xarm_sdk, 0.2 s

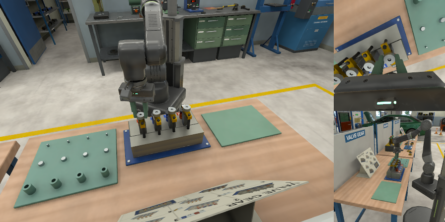R 436 143 164, 0 0 -100, 36 -93 0, 28. Base. Camera 819 437 561, -70 -34 -63, -43 90 -1
arm.set_servo_cartesian([435.6, 142.6, 163.9, 179.8, 0.2, 20.8])
arm.set_gripper_position(218)
base.move(0.0, 0.0, 0.0)

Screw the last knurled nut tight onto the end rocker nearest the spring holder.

arm.set_servo_cartesian([435.2, 142.0, 163.4, 179.8, 0.3, -3.2])
arm.set_gripper_position(1)
